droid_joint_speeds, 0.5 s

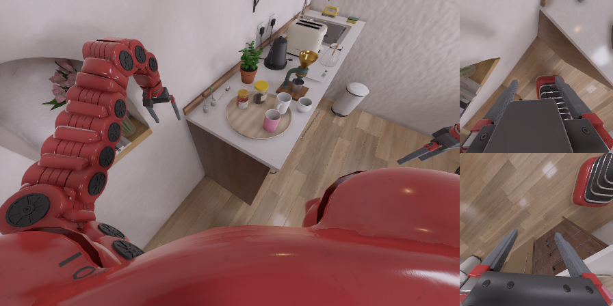R joints 109 35 -24 3 12 -37 -57, 295 -714 178, 0 0 -100, 0 100 0, 80. L joints 50 35 -32 5 14 -38 19, 655 168 178, 0 0 -100, 0 -100 0, 80. Torso joints 725. Camera 150 -14 666, 51 -9 -86, -17 -98 0

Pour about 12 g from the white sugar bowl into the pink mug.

[-0.09, -0.02, -0.05, -0.03, -0.09, 0.13, -0.45, 0.50, 0.00, 0.00, 0.00, 0.00, 0.00, 0.00, 0.00, 0.00, 0.000]
